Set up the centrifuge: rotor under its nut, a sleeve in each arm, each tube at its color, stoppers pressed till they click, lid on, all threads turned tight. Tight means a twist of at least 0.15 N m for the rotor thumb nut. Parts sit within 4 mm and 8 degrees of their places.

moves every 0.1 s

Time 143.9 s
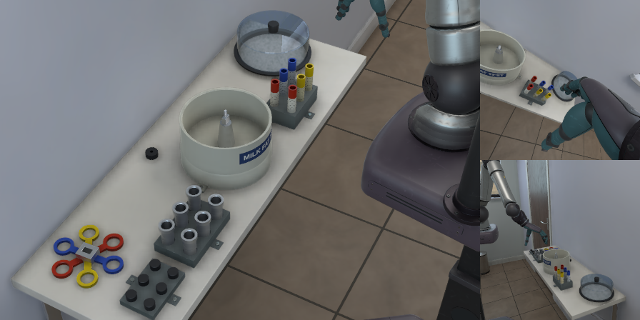C545 R567761616500600500420500560096t515488623i521606624m504606625r487607622l472604602e580641549

R501499499
B505502500
B515507500
R499500500 B526513500
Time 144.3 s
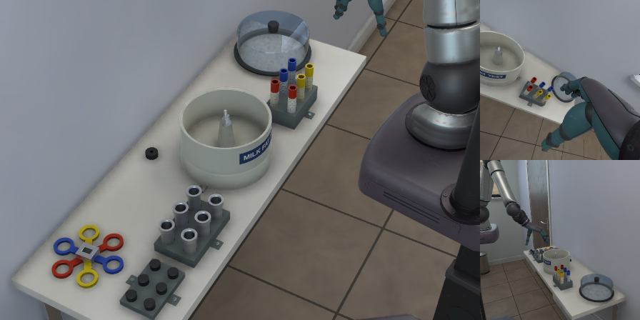C545 R564761617500600500420500560096t515488623i521606624m504606625r487607622l472604602e578641549

B528514501
B519510501
hold
hold
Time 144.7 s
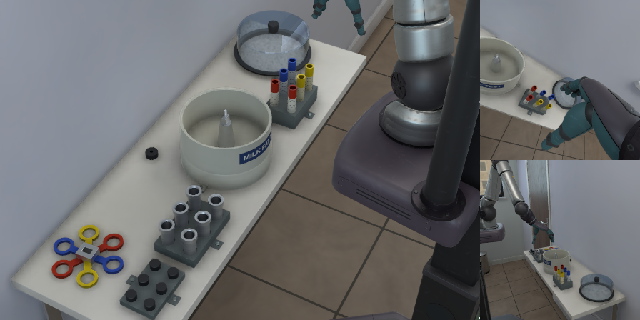C545 R554761618501600500420501559096t515488623i521606624m504606625r487607622l472604602e569641551

hold
hold
hold
hold
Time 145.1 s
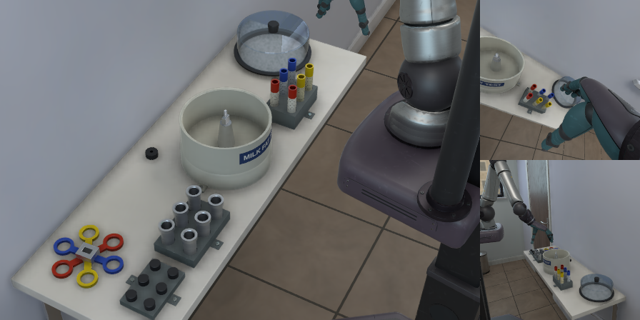C545 R556761618500600500420500560096t515488623i521606624m504606625r487607622l472604602e569641551

hold
hold
hold
R501501499
R500506499e500506500
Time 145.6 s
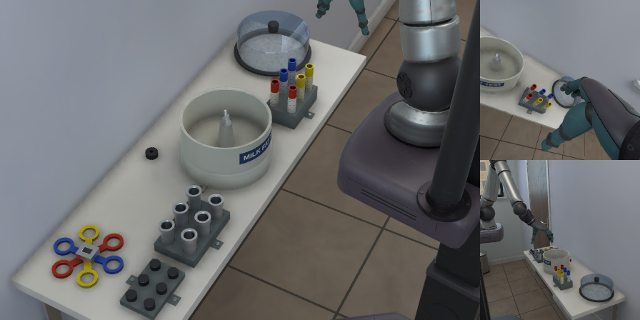C545 R556761618500600500420500560096t515488623i521606624m504606625r487607622l472604602e569641551

R500513499e500514500
R501522499e500522500
R501529499e500528502
R501533499e499531504
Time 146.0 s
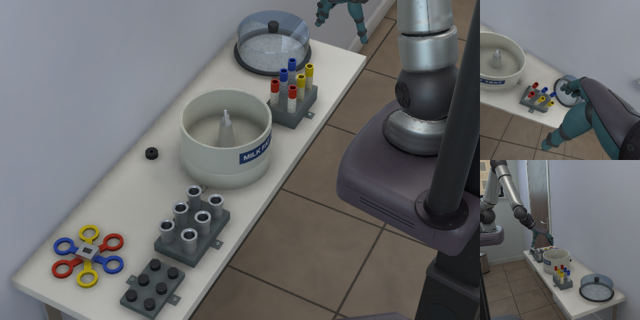C545 R556768618500600500420500559096t515488623i521606624m504606625r487607622l472604602e569646551

R501534499e499531505
R500530500e499529502
R500528500e500528501
R500527499e500528500
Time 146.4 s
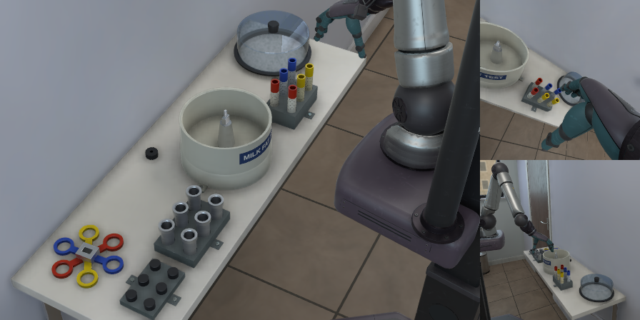C545 R556778618500600500420500560096t515488623i521606624m504606625r487607622l472604602e569656552

R501527499e500528499
R501528499e500529500
R501528499e500529500
R500527499e500528500
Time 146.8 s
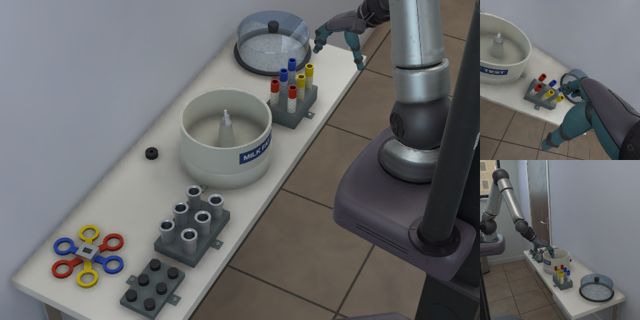C545 R556787618500600500420500560096t515488623i521606624m504606625r487607622l472604602e569665552

R500526499e500527499
R501527499e500527500
R501526499e500527499
R501526500e501527499
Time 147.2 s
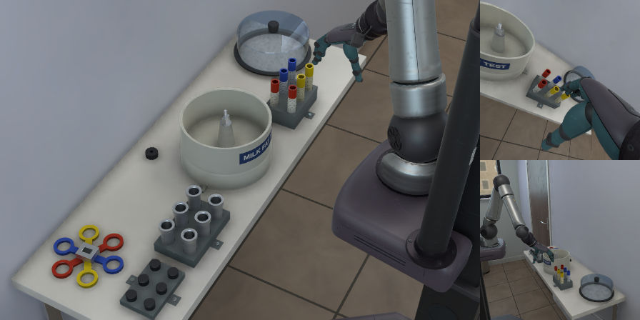C545 R556796618500600500420500560096t515488623i521606624m504606625r487607622l472604602e569673552

R501522500e501526496
R500516500e501521494
hold
R500504499
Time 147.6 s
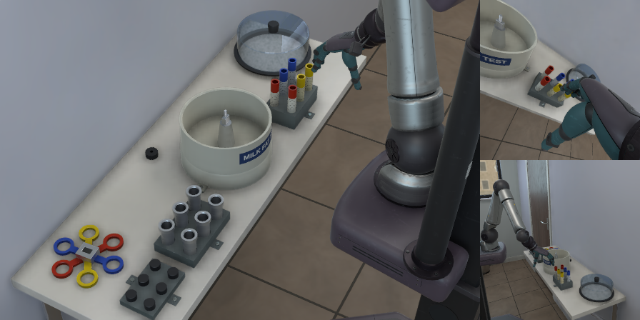C545 R556801618500600500420500560096t515488623i521606624m504606625r487607622l472604602e569680551

hold
hold
hold
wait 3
Ri501500500r500487501l500497502
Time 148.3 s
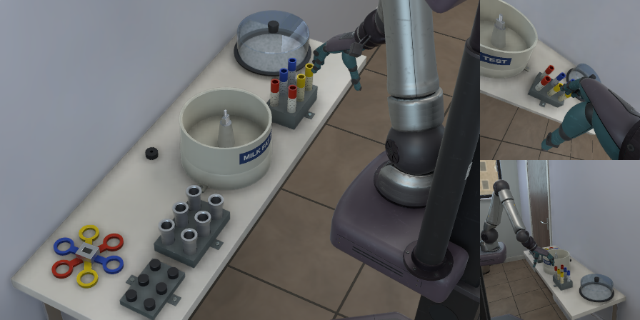C545 R556801618500600500420500560096t515488623i521606624m504606625r487607622l472604602e569681551

Ri502500500m501500500r500460494l502476507
Ri502500500m502500500r502440468l506444494
Rm502500500r503451451l507440465
Rr503478455l504464454
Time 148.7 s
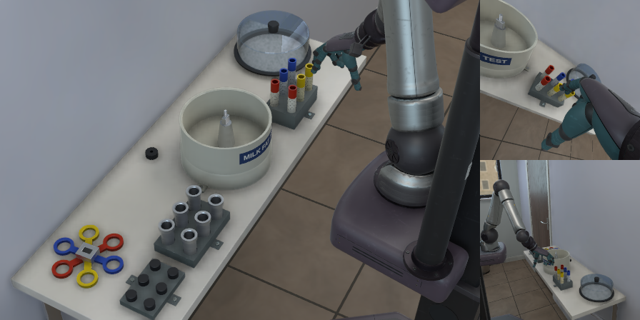C545 R556801618500600500420500560096t515488623i523606624m506606625r489544591l477547595e569681551

Rl501493468
Rl500501487
Rt500502501i500497501m500498500r500500497l501501495
R496499496500498500500t500512501i500485501m500488500
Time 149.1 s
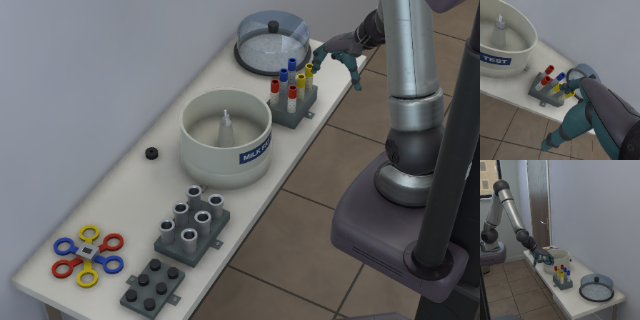C545 R556801618500600500420500560096t515488623i523605625m506606625r490540567l479539561e569681551

R489499491500496500500t500511501m500488500
R475499481500491500500t500513500i501489500m500488500
R462499471500487500500t500512500i501490500m500488500
R450500462500483500500t500513500i500489500m500488500
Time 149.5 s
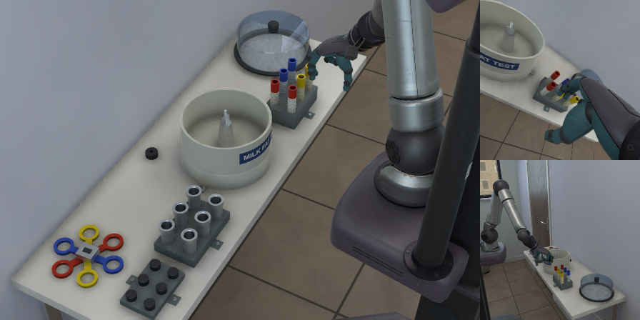C545 R550801614500600500415500553069t515505624i524587626m506590625r490540566l479539560e568680549

R444499458500481500500t500514500i500489500m500488500
R442500455500480500500t500503500i500500499m500499500
R441499455500480501500t501514498i499494499m500494498r500500498l500500498
R440500454500480501500t500503500i500496500m500495500r499500500l500500499
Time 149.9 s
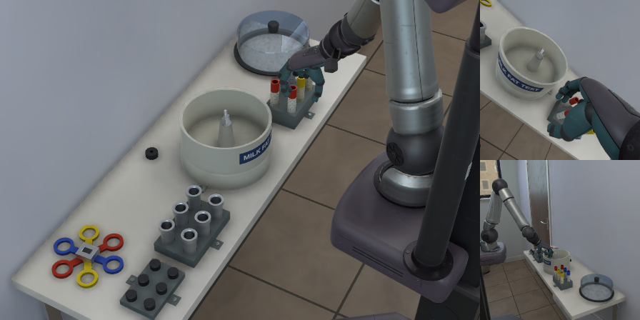C545 R532801601501600500406501535049t515517624i524579625m506581625r490540565l479539560e566678543

R440499455500480501500m500495500r500500501
R440499455500480500500t500506500i500496500m500497500r500500501
R441499455500480500500t500499500i500501500m500499500
R440499455500479500500i500501500
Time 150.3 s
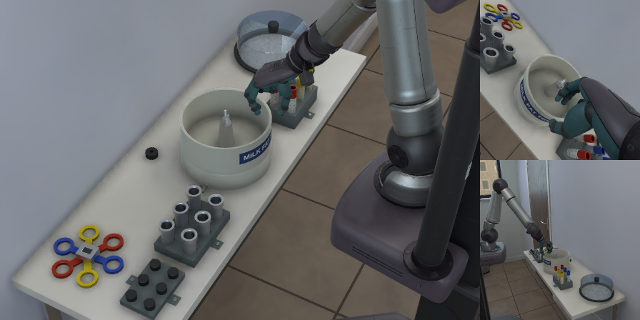C545 R513801587501600500401501514037t516523624i524574625m506575625r490540566l479539559e563678540

R441499455500479501500
R441499455500479501500
R441499455500480501500
R440499454500480500500
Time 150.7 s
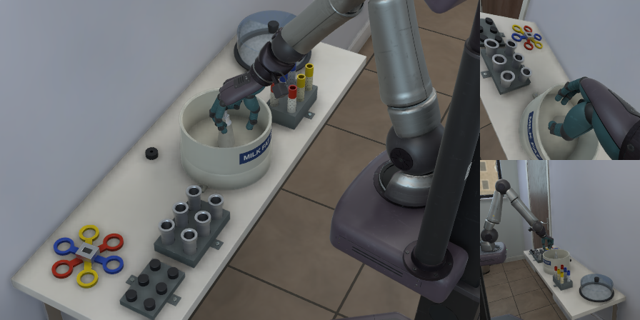C545 R494801573500600500400500491042t515519624i524575625m506575625r490540566l479539559e557680539

R440499454500480500500e474510501
R441499455499480500500
R441499455499480501500
R441499456499480501500
